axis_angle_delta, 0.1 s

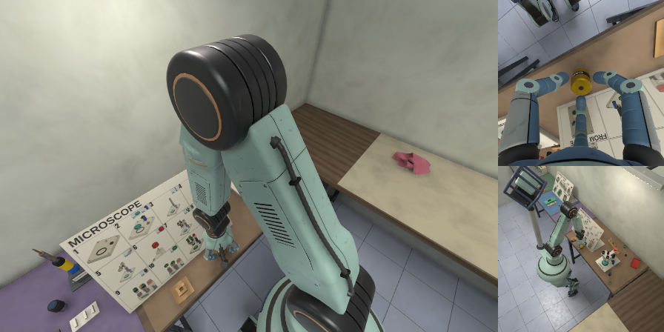R 284 38 858, 1 0 -100, 83 55 1, 44, tips 0 -30 146, 26 15 147, -26 15 147. Base. Camera 29 153 1543, 50 -49 -72, -70 -71 0

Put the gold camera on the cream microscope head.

position: 0.0 0.0 -0.7; rotation: 0.03 -0.32 -0.95 0.3; gripper: 3.5; thumb: 0.0 0.4 0.0; index: -0.4 -0.2 -0.1; middle: 0.4 -0.3 0.0
